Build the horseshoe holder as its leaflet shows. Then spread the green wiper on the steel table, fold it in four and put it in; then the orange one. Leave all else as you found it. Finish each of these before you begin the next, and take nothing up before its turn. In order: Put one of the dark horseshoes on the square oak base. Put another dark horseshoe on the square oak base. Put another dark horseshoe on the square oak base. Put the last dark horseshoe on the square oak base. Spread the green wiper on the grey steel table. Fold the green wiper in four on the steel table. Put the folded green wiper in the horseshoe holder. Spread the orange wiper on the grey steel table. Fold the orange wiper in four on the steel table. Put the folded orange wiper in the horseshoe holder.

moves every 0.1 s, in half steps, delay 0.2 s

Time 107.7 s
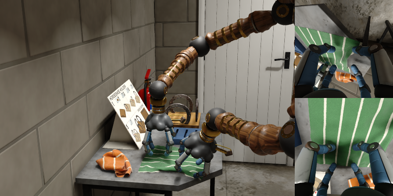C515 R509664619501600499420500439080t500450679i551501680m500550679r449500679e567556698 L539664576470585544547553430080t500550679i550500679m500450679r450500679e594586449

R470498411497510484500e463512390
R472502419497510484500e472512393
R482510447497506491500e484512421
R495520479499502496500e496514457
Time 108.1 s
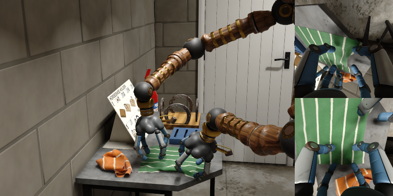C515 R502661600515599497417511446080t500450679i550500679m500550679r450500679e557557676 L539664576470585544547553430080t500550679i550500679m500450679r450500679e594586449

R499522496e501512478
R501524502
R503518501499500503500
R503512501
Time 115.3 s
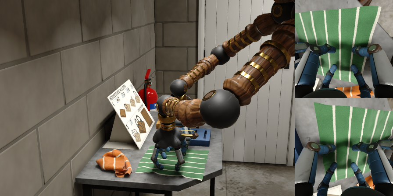C515 R530667627493596475414481452076t500452679i548500679m500548679r453500679e600571722 L520667592507597525551518416076t500548679i548500679m500452679r452500678e549574478

L502504499
hold
Lt500502501
Rt500501501i497500500m500497500r502499500 Lt500499501i498500501m500504500r502500501
R501504504t500504501i495500500m500495500r505499500 L499502498t500496501i496500501m500506500r504500501
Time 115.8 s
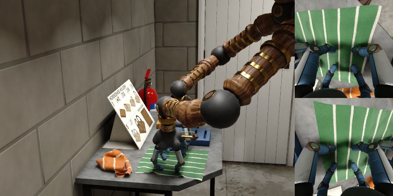C515 R530668627493597475414482452076t500453678i548500679m500548679r453500679e600572721 L520668592507597524551518416074t500546678i548500679m500452679r452500678e549574479

R502504506i495500500m500495500 L498504494i495500500m500506499
R502504506t500504500i495500500m500495500r504500500 L500504494t500495500i494500499m500506499r505500500
R502504506t500504500i495500500m500495500r504500500 L501504496t500495500i494500500m500506500r505501500
Rt500504500i495500500m500495500r504500500 L501502496t500496500i495500500r505501500
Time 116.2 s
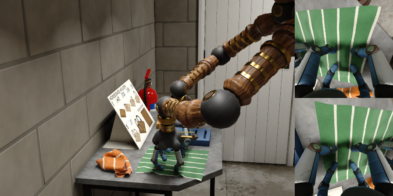C515 R530668628494597475414482452066t500457679i543500679m500543679r457500679e600572722 L520668591506597524551518416064t500541679i544500679m500458679r456499679e549574479

R503502503t500503501i495500500m500495500r504500501 L501502496t500496500i495500500m500505500r504501500
R504502505t500503501i495500500m500495500r504500501 L501502496t500496501i494500500m500506500r504501501
Rt500503501i495500500m500495500r504500501 L502502495i495500500m500506500r504501501
R503502503t500504501i495500500m500495500r505499500 L502502495t500497501i495500500m500505500r504501501
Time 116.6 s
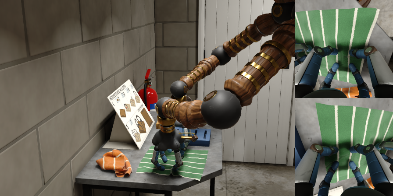C515 R530668629494597475414482452055t500463678i537500679m500538679r462501679e601572722 L520668590506597525551518416052t500535678i538500679m500464679r463499678e549574478

R504502505t500504501i495500500m500495500r505499500 L501502496t500496500i494500500m500506500r505501500
R502504506t500504500i494500500m500495500r506499500 L501502496t500496500i495500500m500506500r505501500
Rt500505500i494500500m500495500r505500500 L501502496t500496500i494500500m500506500r505501500
R501502504t500504500i494500500m500494500r505500500 L501502496t500496501i494500500m500506500r505500500
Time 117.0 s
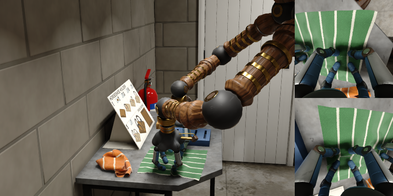C515 R530668630493597475414482452043t500469679i532500679m500532679r468500679e601572723 L519668589506597525551518416039t500529678i531500679m500471679r468499679e550574477

R504502505t500504501i494500500m500494500r505500500 L502502495t500496501i494500500m500506500r505500500
R504502505t500504501i494500500m500494500r505499500 L502502493t500496500i494500499m500506499r505500500
Rt500503501i494500500m500494500r505499501 Lt500496500i494500499m500506499r505501500
R501502504t500504500i494500499m500494499r505499500 L501502496t500496500i494500499m500506499r505501500
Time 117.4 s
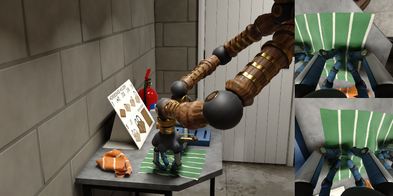C515 R531669631493597475414482452030t500476678i525500679m500525679r475501679e602572723 L519669588506597525551518416026t500523679i525500679m500478679r475499679e550574476

R502502506t500504500i494500499m500494499r505500500 L500500494t500496501i495500500m500505500r505501500
Rt500504501i494500500m500494500r505500500 L500500494t500497501i496500500m500505500r504500500
R503500503t500504501i495500500r505499500 L501500496t500496500i496500500m500505500r504500500
R503502503t500504500i495500500m500495500r505499500e494494502 L501500496t500496500i495500500m500505500r505500500
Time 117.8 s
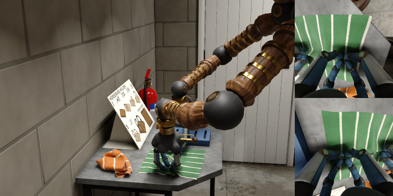C515 R531669632493597475414482452017t500482678i518500679m500518679r481501679e603572724 L519669587506597525551518416014t500517678i518500679m500484679r481500679e551574476

R501502504t500505500i494500500m500494500r506499500e494494502 L501500496t500496500i495500500m500505500r505500500
R501502504t500505500i494500500m500494500r506498500 L501500496t500496500i495500500m500505500r505501500
R503500503t500504500i493500499m500493499r506498499 L501502496t500495500i494500499m500507499r506501499
R503502503t500504500i491500500m501491499r502498499 Lt500495500i493500499m500509501r501501499
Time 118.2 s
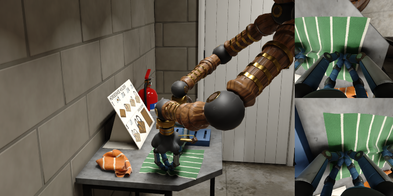C515 R531669633493597475414481452008t500487679i513500680m499514680r486502680e603571725 L519669586506597525551518416005t500513679i514500680m500488680r485499679e551574475

R503502503t500501499i490501499m501489499 L501500496i492499499
R503490503t500503498i490501497m501492496r505497498 L501492497t500499499i490499500m501504497
R503478501t500506497i487501492m501487492r511497495 L502480499i489500499
R502470499t500510495i483502488m501483488r516498492 L502470499t500494497i490500495m501509496r505502498
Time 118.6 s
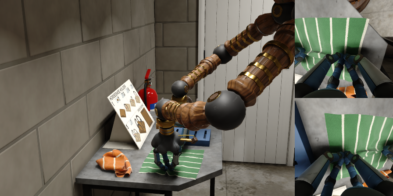C515 R531669633493596475414481452005t500488680i512498684m499513684r486502680e603571725 L519669586506597525551519416001t500511681i513500682m499490684r484498680e551574474

R502470499t500509496i486502491m502485491r514499493 L502470499t500491496i487500490m501513495r509500496e490484497
R502480499t500507497i489502494m502489494r510498496 L502482499t500488494i483500487m501518492r513500493e494490500
Rm502489494r510498495 L502492499t500489494i482500487m502519490r513499492e496496501
Li482500489r513499493e497498503
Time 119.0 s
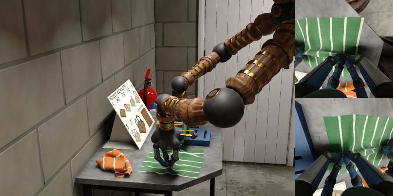C515 R531663634493597475414481452004t500488680i511498682m498512682r487502680e603569727 L519663586506597525551519416000t500509679i512500682m498492683r486501679e550571473

Lm501515488
Rm502488494 L502500499
Lt500496498i490501495m501506494r505499498
Lr504500498
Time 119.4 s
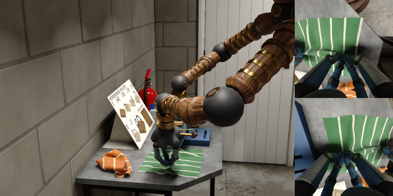C515 R531663633493597475414481452005t500488680i511499682m498513682r487502681e603568727 L519663586506597525551518416000t500508679i512499681m499492682r486500679e550571473

R504500499 Li491503495r504501498
Lt500497498
Lm500508495r504501497
hold
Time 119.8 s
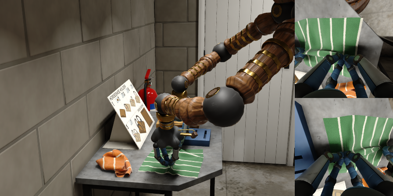C515 R531663633493597475414481452005t500488680i511499682m498513682r487502681e603568727 L519663586506597525551518416000t500508679i512498682m498491681r486500679e550571473

hold
L503498503t500500499i495502496m500503497r501500499
L504498505t500515502i511502499m500487500r488501501
L504498505t500530501i527502500m500473501r474501501
L504498505t500535502i531501500m500469501r471500501
L504498505t500522498i526500499m501473499
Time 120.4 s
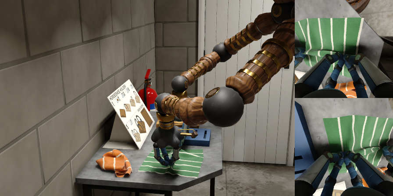C515 R531663633493597475414481452005t500488680i511499682m498513682r487502681e603568727 L519663586506597525551518416003t500512679i513500680m498489679r483501678e550571473

L504500505i514500499
L504500505i506500499m501492499
L502498506t500501500
L502498506r500499499
